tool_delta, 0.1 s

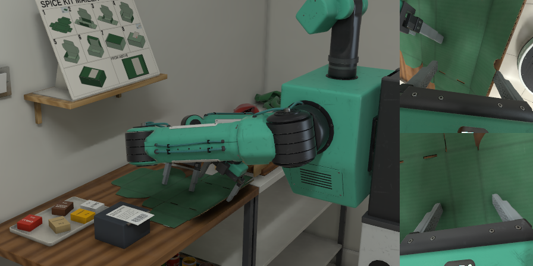R -66 814 1915, -22 91 -35, -85 0 53, 99. L 59 765 1793, -39 88 26, 74 47 -48, 110. Base. Camera 1652, 0 31 95, 100 -1 0

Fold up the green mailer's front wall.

R496497511501499500501 L500483496507500499500 B500500500
